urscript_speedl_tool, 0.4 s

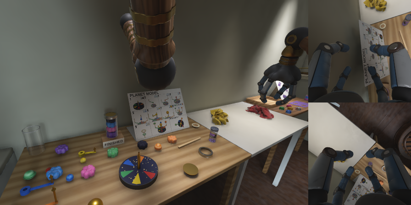R 604 197 691, 10 97 24, -94 17 -31, 58, tips 0 -39 179, 39 0 179, 0 39 179, -39 0 179. L -13 95 888, 39 77 51, 86 -9 -51, 88, tips 0 54 179, 54 0 179, 0 -54 179, -54 0 179. Base. Camera 516, 1 33 94, 100 -4 0

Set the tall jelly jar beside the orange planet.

speedl(in_tool([0.000, 0.000, 0.000, 0.00, 0.00, 0.00]), a=5) # right
rq_move(178) # right
set_thumb([0.000, 0.000, 0.000]) # right
set_index([0.000, 0.000, 0.000]) # right
set_middle([0.000, 0.000, 0.000]) # right
set_ring([0.000, 0.000, 0.000]) # right
speedl(in_tool([-0.031, -0.033, -0.030, 0.00, -0.07, 0.55]), a=5) # left
rq_move(140) # left
set_thumb([0.000, 0.000, 0.000]) # left
set_index([0.000, 0.000, 0.000]) # left
set_middle([0.000, 0.000, 0.000]) # left
set_ring([0.000, 0.000, 0.000]) # left
set_base([0.000, 0.000, 0.000])
